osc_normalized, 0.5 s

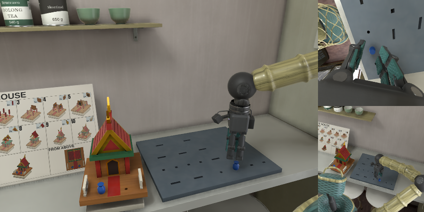R 598 -133 95, 0 1 -100, 90 -44 0, 39. Camera -17 289 535, 90 -23 -36, -25 -97 -2

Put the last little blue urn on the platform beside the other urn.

[0.014, -0.070, -0.143, 0.000, 0.000, 0.000, 0.30]
